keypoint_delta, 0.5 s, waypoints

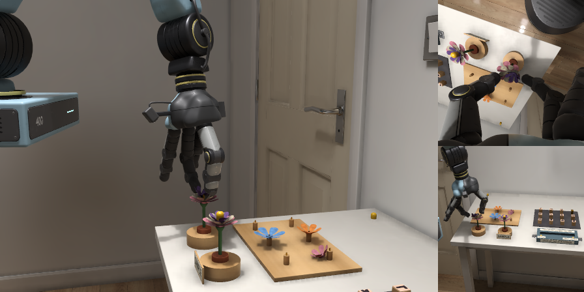R -32 209 810, 11 98 -15, -46 18 87, 44, tips 0 -34 176, 30 125 157, 0 33 178, -30 125 157. Camera 329, 0 17 99, 100 0 0

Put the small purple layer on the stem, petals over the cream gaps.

R537501497400503498467495523t500500500i500500500m500500500r500500500
